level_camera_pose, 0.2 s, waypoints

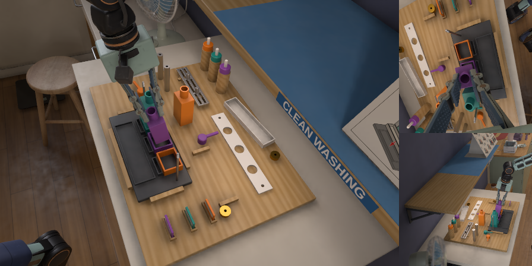R -71 487 451, 23 97 -1, -90 21 -39, 23. Base. Camera 671, 6 78 62, 100 -8 0
R482622363523597499410521461023 B500500500

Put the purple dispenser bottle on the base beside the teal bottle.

R482624362522598500410520461015
